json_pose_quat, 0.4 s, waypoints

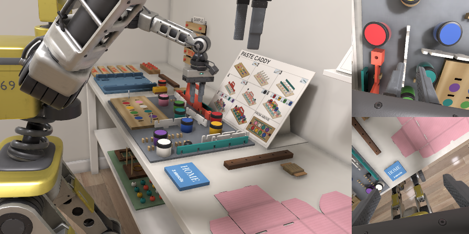R 420 -200 408, 0 0 -100, -19 -98 0, 110. L 489 301 106, -1 0 -100, -99 -14 1, 23. Base. Camera 131 -798 487, 23 90 -37, 97 -23 6
{"right": {"position": [0.420, -0.200, 0.408], "rotation": [0.001, -0.995, 0.095, 0.001], "gripper": 0.110}, "left": {"position": [0.489, 0.301, 0.106], "rotation": [0.004, 0.754, -0.657, -0.002], "gripper": 0.023}, "base": [0.000, 0.000, 0.000]}

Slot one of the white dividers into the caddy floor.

{"right": {"position": [0.419, -0.200, 0.408]}, "left": {"position": [0.498, 0.310, 0.055], "rotation": [0.002, 0.791, -0.611, 0.000]}}
